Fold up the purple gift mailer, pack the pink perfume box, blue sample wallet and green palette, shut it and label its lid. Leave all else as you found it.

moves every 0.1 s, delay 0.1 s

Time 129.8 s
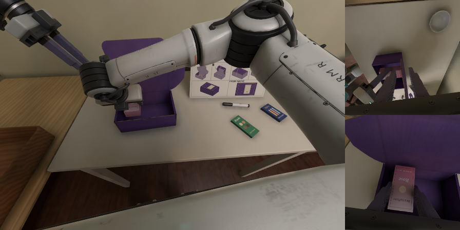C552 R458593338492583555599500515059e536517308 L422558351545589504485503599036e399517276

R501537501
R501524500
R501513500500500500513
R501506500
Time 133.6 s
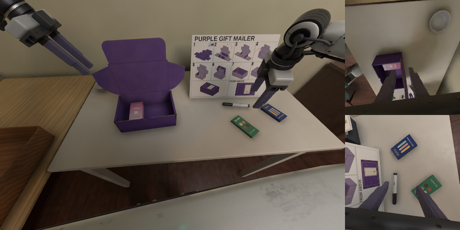C552 R594586342516598514473518406079e629526275 L422558351545589504485503599036e399517276

R555501501497534509500
R555501501497534509500
R553504501497533509500e502500494
R540517502497525507500
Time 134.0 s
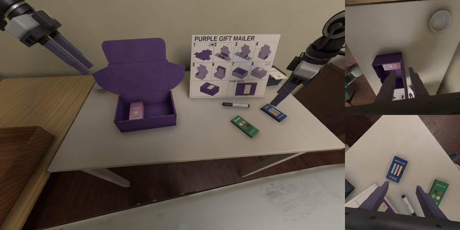C552 R619587342505600503427506432079e633529268 L422558351545589504485503599036e399517276

R524528502499515503500
R511522501500507500500
R504507500500502500500
hold
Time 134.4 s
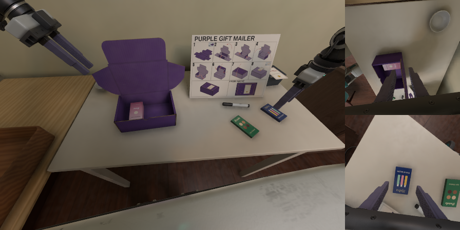C552 R628595342500600500414500449079e633529267 L422558351545589504485503599036e399517276

hold
R501516500
R503531498
R503533498500501500500
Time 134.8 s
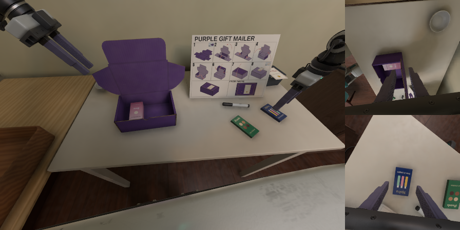C552 R629600342500600500414500448079e633530267 L422558351545589504485503599036e399517276

R501527500
R500519500
R500512500
R499506500
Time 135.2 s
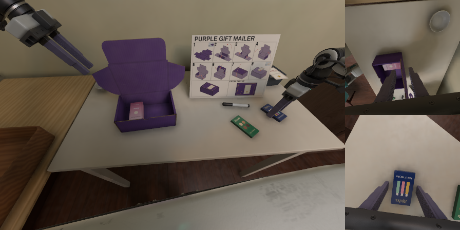C552 R629611342500600500414500449079e633532268 L422558351545589504485503599036e399517276

hold
hold
R500499500500500500495
hold
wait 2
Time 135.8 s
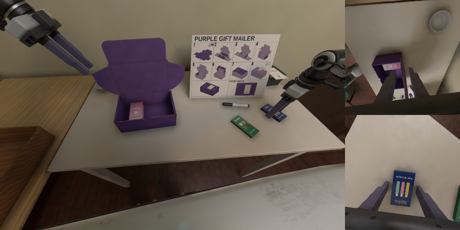C552 R629611342500600500414500449079e633532268 L422558351545589504485503599036e399517276

R500500500500500500495
hold
R500500500500500500495
hold
